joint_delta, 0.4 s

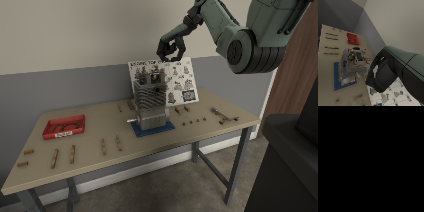R joints -13 13 107 34 -97 -49, 528 231 1068, 0 4 -100, 28 96 4, 1, tips 22 41 128, 25 69 130, 8 54 76, -13 51 68. Torso joints 830. Base. Camera -214 221 1218, 89 7 -45, 8 -100 -1

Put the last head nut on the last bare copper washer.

R390508483518453422499t501503499i501497499m500500500r500500500 B500500500
